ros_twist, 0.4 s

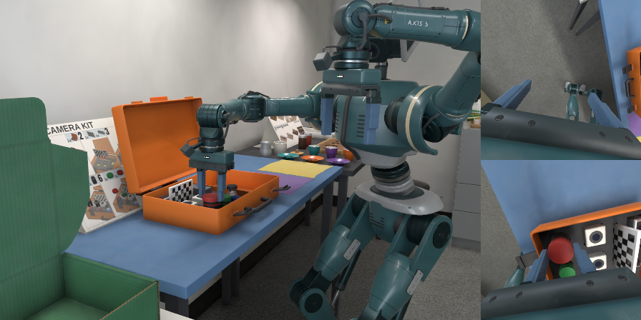R 584 -15 90, 0 -1 -100, 58 -82 1, 47. L 461 352 299, 0 0 -100, 0 -100 0, 110. Base. Camera 1009 965 417, -45 -87 -21, -89 46 1

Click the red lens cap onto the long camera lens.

right_twist: {linear: {x: -0.001, y: -0.001, z: -0.024}, angular: {x: 0.00, y: 0.00, z: 0.00}}
right_gripper: {position: 0.037}
left_twist: {linear: {x: 0.000, y: 0.000, z: 0.000}, angular: {x: 0.00, y: 0.00, z: 0.00}}
left_gripper: {position: 0.110}
cmd_vel: {linear: {x: 0.000, y: 0.000}, angular: {z: 0.000}}
